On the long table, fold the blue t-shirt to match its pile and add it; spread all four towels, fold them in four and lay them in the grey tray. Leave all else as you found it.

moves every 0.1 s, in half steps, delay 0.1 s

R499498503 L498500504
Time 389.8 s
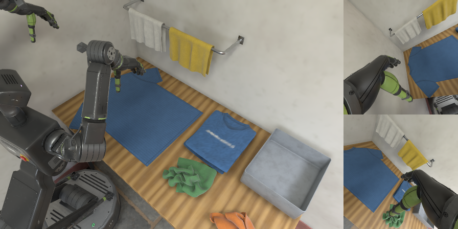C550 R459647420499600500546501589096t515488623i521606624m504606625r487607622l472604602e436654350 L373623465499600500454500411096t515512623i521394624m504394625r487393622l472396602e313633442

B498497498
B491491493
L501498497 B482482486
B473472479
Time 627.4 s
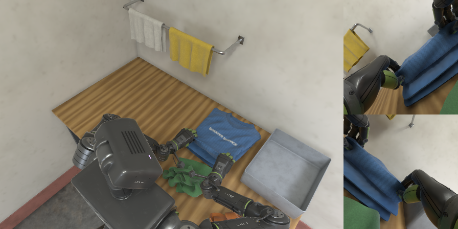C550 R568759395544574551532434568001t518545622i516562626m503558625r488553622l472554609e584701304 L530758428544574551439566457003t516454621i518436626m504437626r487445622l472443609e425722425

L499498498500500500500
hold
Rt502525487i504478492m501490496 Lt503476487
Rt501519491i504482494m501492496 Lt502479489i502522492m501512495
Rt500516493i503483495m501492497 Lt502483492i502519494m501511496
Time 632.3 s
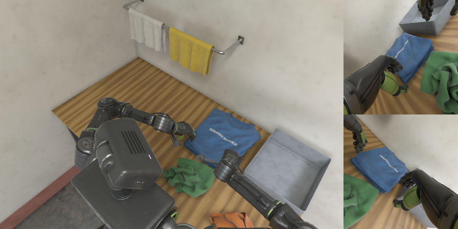C550 R562731373506599510547488588050t515514624i521579625m504579625r487579621l472581609e588672281 L517740411504600504407506463050t515486624i521421625m504420625r488420621l472418610e423704434

R526488466503498498500 L496534483498536504500
R526488466504498499500 L497534485498536501500
R524490467504498499500 L496532486498534501500e487500499
R521490470 L497528488499532503500e494496502
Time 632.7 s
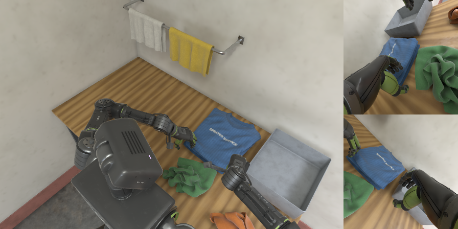C550 R568729366507599513545485588050t515514624i521579625m504579625r487579621l472581609e587674268 L517748407503600502401503489051t515486624i521421625m504420625r488420621l472418610e420705433

R519492474502498499500 L498524489499528503500e498498501
R515492476 L498524489498524501500i500499500l500499500
R515492478502498499500 L496520491498522501500
R512492482 L496516491498518501500
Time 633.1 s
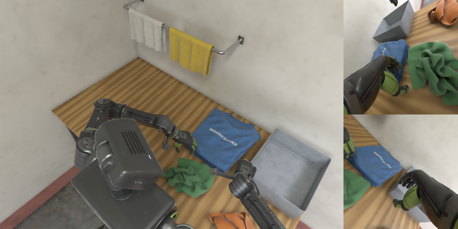C550 R572728360507599514544484588050t515514624i521579625m504579625r487579621l472581609e584675259 L517754405501600501400501509051t515486624i521420625m504420625r488420621l472417610e420705433

R505496490502500499500 L497508495498510501500
hold
R497498499
hold
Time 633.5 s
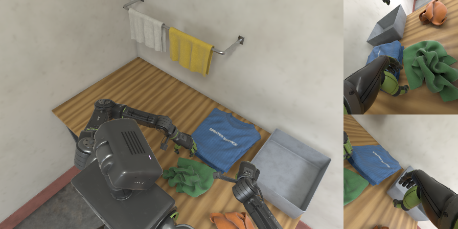C550 R573727359508599515544483588050t515514624i521579625m504579625r487579621l472581609e583675257 L516756404500600500401500516051t515486624i521420625m504420625r488420621l472417610e420705433

L499500498
L503506498500504500500
L505512497500510500500
L508518497502512499500
L509522496502512499500
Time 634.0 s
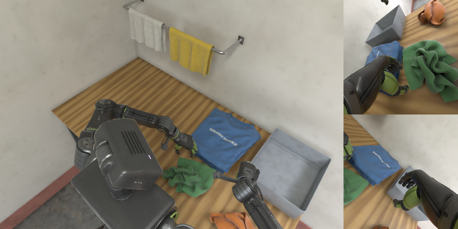C550 R573727359508599515544483588050t515514624i521579625m504579625r487579621l472581609e583675257 L518758404500600500402500522051t515486624i521420625m504420625r488420621l472417610e422706433

L509526496500514500500
L508530497500516500500
L505532497500516500500
L501530497500514500500
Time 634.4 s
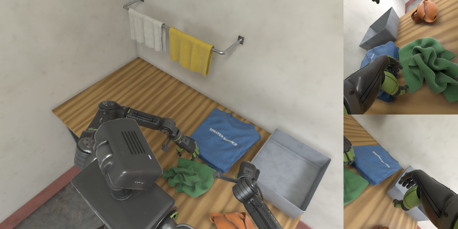C550 R573727359508599515544483588050t515514624i521579625m504579625r487579621l472581609e583675257 L520765403500600500405500533051t515486624i521420625m504420625r488420621l472417610e425709432

L499528498500508500500
L497526499
L497522499
L498518501
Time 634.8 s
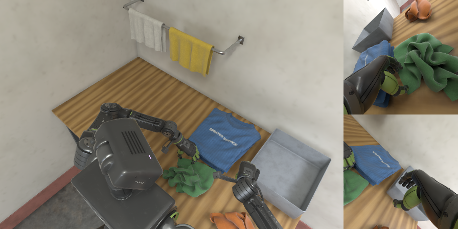C550 R573727359508599515544483588050t515514624i521579625m504579625r487579621l472581609e583675257 L520771403499600500407499536051t515486624i521420625m504420625r488420621l472417610e426711431

L500510500
hold
L497498499
hold
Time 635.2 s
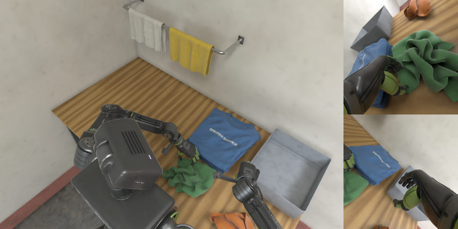C550 R573727359508599515544483588050t515514624i521579625m504579625r487579621l472581609e583675257 L520773403500600500407500536051t515486624i521420625m504420625r488420621l472417610e426712431

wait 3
L497502499
L497504499
L497506499
L499506498
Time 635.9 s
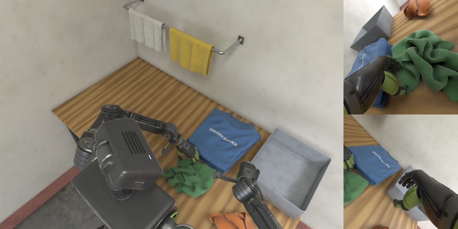C550 R573727359508599515544483588050t515514624i521579625m504579625r487579621l472581609e583675257 L520774403500600500407500536051t515486624i521420625m504420625r488420621l472417610e426712430

L497506499
hold
L497504499500500500500
L497506499t501496500i500502500r500505500l500506500
Lt501489499i500505500m500502500
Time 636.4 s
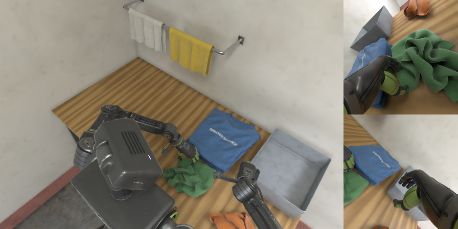C550 R573727359508598515544483588050t515514624i521579625m504579625r487579621l472581609e583675257 L520774403500600500407500536051t515487624i521421625m504421625r488421621l472418610e426712430

Lt501482498i499509500m500504500
L497506499t501483497i499509499m500505499r500503500l500503500
L497506499t501483496i500511498m500507499r500504500l500504500
Lt501493499i500507499m500506500r500506500l500506500
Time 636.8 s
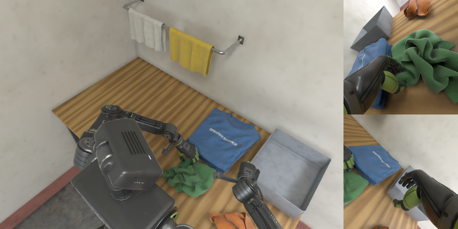C550 R573727359508599515544483588050t515514624i521579625m504579625r487579621l472581609e583675257 L521774403501600500407500536022t516466621i521431624m504427624r488427621l472425610e426713430

L497504499t500499501i500504500r500505500
L497504499t499504502m500503501r500505500l501505500
Lt499505502r500504500l501504500
L496506501i500500501m500502501r500504500l500504500
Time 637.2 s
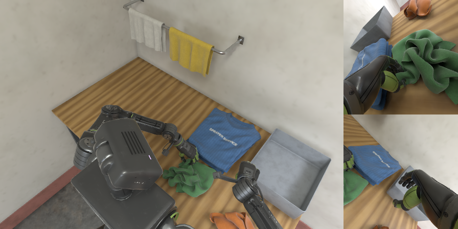C550 R573727359508598515544483588050t515514624i521579625m504579625r487579621l472581609e583675257 L521774403501600500407501536021t516468622i521433624m504430624r488433621l473431610e426713430

Lt500504501i500499501
L496506501t500505501i500498501m500500501r500499500l500499500
L496508501t500507502m500501501r500496500l500496500
L497508499t499507502i500497501
L497506499t500500501i500499500r500503500l500503500
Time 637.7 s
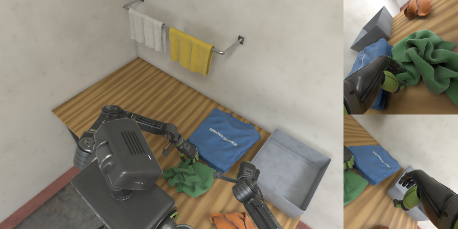C550 R573727359508598515544483588050t515514624i521579625m504579625r487579621l472581609e583675257 L521774403501600500407501536025t515472624i521434625m504432625r488432621l472430610e427713430

Lt501490498i500505499m500502499r500506500l500506500
Lt501483495i500509498m500504499
L496506501t501486496i500508499
Lt501485495i500509498m500505499r500502500l500502500
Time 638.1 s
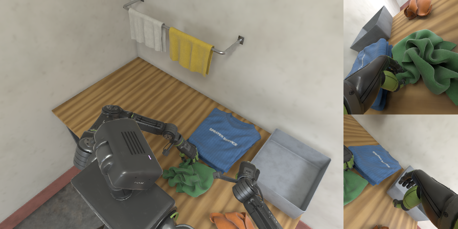C550 R573727359508599515544483588050t515514624i521579625m504579625r487579621l472581609e583675257 L521774403500600500407500536009t516461621i521439624m504435624r488437621l472435610e427713430

L497504499
L497506499t502482492i500511496m500506498r500502500l500502500
Lm500506498r500502500l500502500
L497506499t502477489i499515495m500508498r500502500
Lt502477488i499515494l500502500
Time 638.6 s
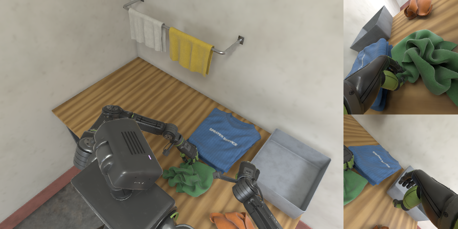C550 R573727359508598515544483588050t515514624i521579625m504579625r487579621l472581609e583675257 L522774403501600500407500536003t518458621i521441624m503438624r488441621l472439610e427713430

Lt502476487i499516494m501508498r500502500
L499506498t502475487i499517494m501509498l500502500
Lr500502500
Ll500502500
L499506498t502473486i499518493m501509497r500502500
Ll500502500
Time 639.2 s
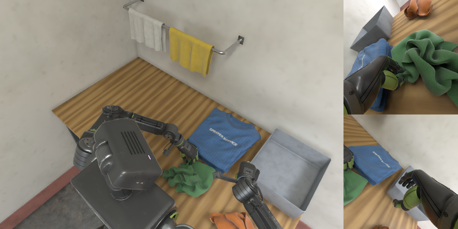C550 R573727359508598515544483588050t515514624i521579625m504579625r487579621l472581609e583675257 L522774403501600500407500536003t517458621i520441624m504439624r488443621l472441610e428713430

hold
L497504499m501509497r500501500
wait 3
Lt503472485i500518492
hold
hold
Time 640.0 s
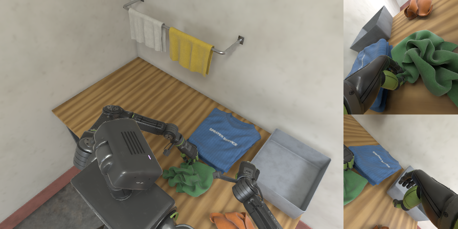C550 R573727359508599515544483588050t515514624i521579625m504579625r487579621l472581609e583675257 L522774403500600500407500536003t517458622i520441625m504439624r488444621l472442610e428713430

hold
Re502518499
Re502530499
Re498528497 Le500504500
Re499526498 Le500504500
